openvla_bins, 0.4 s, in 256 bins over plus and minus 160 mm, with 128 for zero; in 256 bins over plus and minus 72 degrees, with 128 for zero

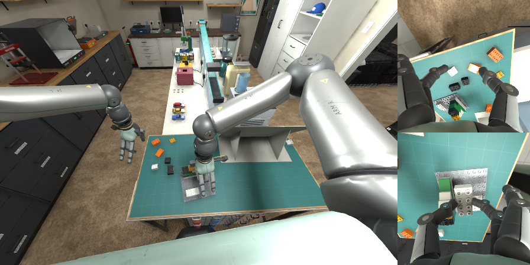R 22 189 615, 0 65 76, 22 74 -63, 24, tips 0 -21 144, 23 78 145, 0 21 146, -23 88 141. L -318 65 700, 0 64 76, 32 -73 61, 60, tips 0 39 145, 23 -101 131, 0 -38 146, -23 -101 130. Base. Camera 717, 0 -65 -76

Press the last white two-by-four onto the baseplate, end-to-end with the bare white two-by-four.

138 176 139 128 128 128 19 128 128 128 128 127 128 128 128 128 128 129 127 128 128 128 128 128 128 122 128 128 128 128 128 128 128 128 128 128 128 128 128 128 128
